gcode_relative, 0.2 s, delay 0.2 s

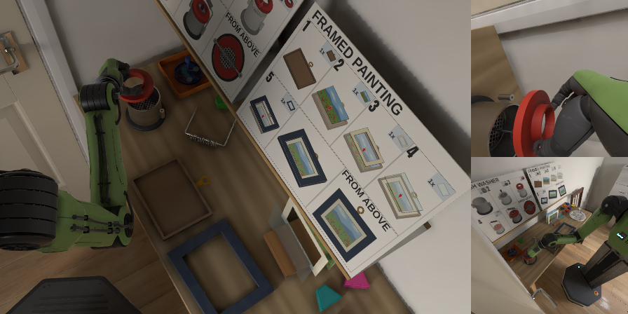R 571 -281 155, 36 -59 -72, 85 52 0, 33, tips 15 14 124, 15 80 125, 6 45 63, -10 42 56. Base. Camera -236 -430 1257, 46 -9 -88, -7 -100 6

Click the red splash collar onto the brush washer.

G91 G1 X-0.4 Y-1.6 Z-10.0 A0.0 B0.0 C0.0 S18.1
